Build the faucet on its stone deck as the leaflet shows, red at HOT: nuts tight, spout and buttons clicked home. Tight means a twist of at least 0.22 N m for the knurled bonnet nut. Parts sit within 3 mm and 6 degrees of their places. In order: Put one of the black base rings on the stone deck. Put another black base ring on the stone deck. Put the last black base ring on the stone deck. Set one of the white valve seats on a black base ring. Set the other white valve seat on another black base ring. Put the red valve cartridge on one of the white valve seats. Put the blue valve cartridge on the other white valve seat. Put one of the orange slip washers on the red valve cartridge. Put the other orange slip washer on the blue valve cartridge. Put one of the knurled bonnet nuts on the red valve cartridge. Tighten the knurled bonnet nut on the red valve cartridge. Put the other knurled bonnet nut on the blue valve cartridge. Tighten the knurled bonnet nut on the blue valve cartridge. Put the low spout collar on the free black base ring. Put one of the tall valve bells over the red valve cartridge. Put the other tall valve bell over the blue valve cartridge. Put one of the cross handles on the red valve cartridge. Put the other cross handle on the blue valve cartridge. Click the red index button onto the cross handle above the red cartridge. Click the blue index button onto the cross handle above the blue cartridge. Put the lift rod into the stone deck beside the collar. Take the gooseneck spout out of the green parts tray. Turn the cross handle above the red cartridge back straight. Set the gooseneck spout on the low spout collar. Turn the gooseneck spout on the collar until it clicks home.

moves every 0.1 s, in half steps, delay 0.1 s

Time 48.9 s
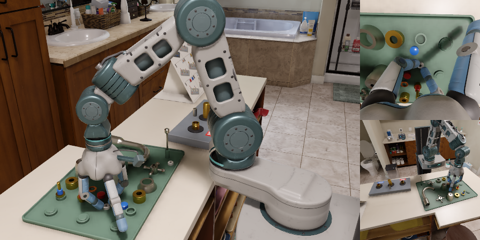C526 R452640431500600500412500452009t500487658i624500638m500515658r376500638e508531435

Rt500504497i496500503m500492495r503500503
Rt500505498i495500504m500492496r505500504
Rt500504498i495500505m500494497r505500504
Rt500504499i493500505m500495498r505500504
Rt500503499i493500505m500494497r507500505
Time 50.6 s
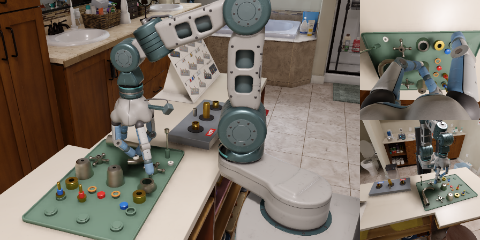C526 R469619460500600500411500455000t500491655i601500654m500509655r401500655e535527445

R559466590500506500500
R559466590
R558466592501504498500
R558468592501504498500
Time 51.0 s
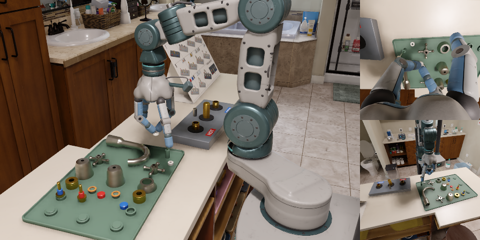C526 R482611479499600499409499458000t500491655i598500655m500509655r403500656e544527448

R558468592501506498500e520500526
R558466592
R558466592501504498500
R559470590502504501500
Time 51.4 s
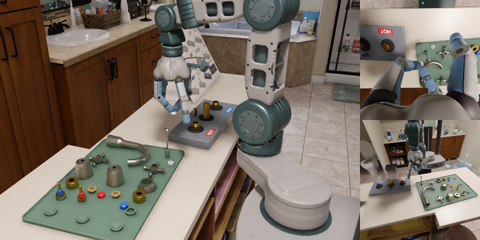C526 R494604500500600499408500461000t500491655i598500655m500509655r403500656e548527454

R557476589502504501500
R556504586501504498500
R547538577501504498500
R530572550
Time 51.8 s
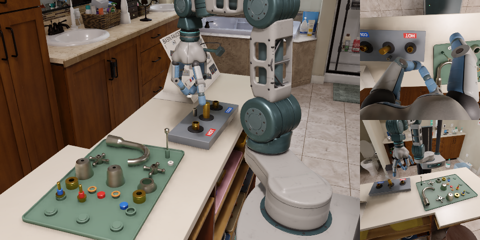C526 R507600519500600499407500463000t500491655i598500655m500509655r403500656e549528462

R516588525
R503584506
R498568499
R499546497
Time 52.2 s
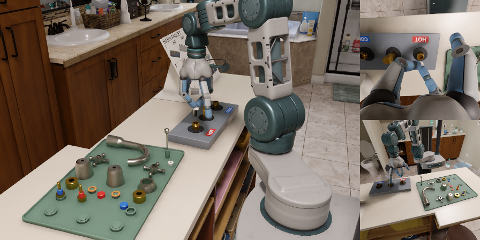C526 R511617526500600499407500464000t500491655i598500655m500509655r403500656e548529469

R499528497
R500514500
hold
hold
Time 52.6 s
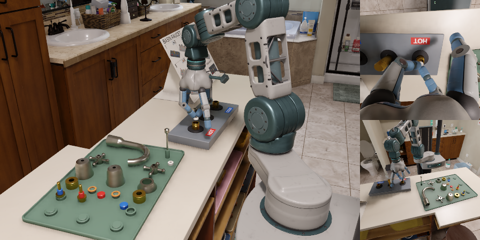C526 R511624526500600500407500464000t500491655i598500655m500509655r403500656e547530470

R499500497
hold
hold
hold
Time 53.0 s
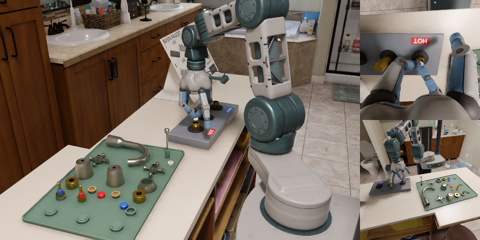C526 R511624526500600500407500464000t500491655i598500655m500509655r403500656e547530470

R500502500
R500506500
R500510500
R501512498
R501512498
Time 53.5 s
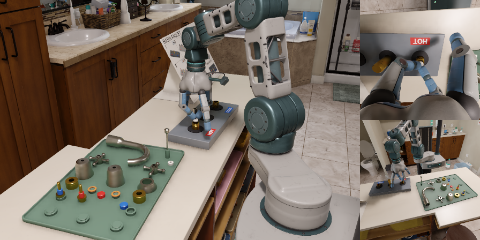C526 R511625526500600500407500464000t500491655i598500655m500509655r403500656e546530471

R500512500
R500510500
hold
hold
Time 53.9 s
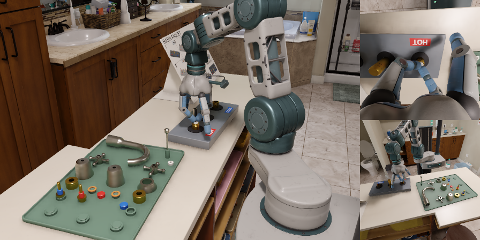C526 R511628526500600500407500464000t500491655i598500655m500509655r403500656e546530472

hold
Rt500505498i501500500m500491495r498500499
Rt500499500i511500494m500499498r489500495
Rt500492501i515500491m500508501r480500488
Rt500489502i519500488m500512503r481500488
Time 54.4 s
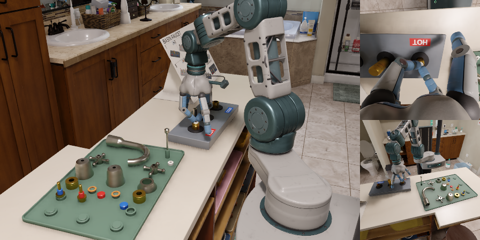C526 R511628526500600500407500464000t500490655i603500653m500508655r398500653e546530471

Rt500490502i517500488r483500487
Ri513500490m500507502r489500491
Rr493500494
hold
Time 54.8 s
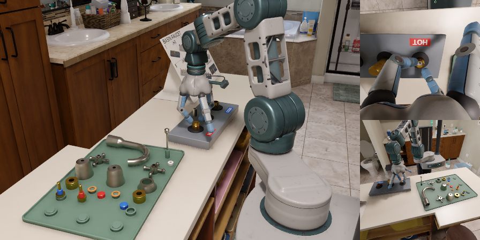C526 R511628526500600500407500464021t500480657i622500640m500520658r378500640e546530471

R498492499
R497478494500498500500
R489464478500492500500
R478458452500480500500
